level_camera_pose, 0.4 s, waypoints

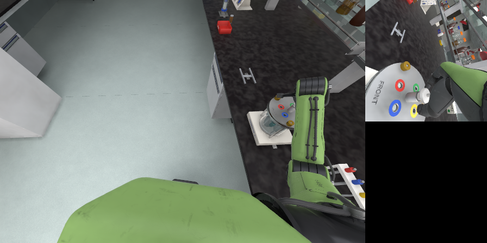R 539 514 383, 44 88 -17, 41 -3 91, 25, tips 14 19 125, 15 74 126, 7 44 69, -10 40 62. Base. Camera 1589, 0 87 49, 100 0 0
R635629346544588483541497591025t500500500i500500500m500500500r500500500 B500500500

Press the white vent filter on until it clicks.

R634626346544588483542497591024t501500500m499500506r500500502
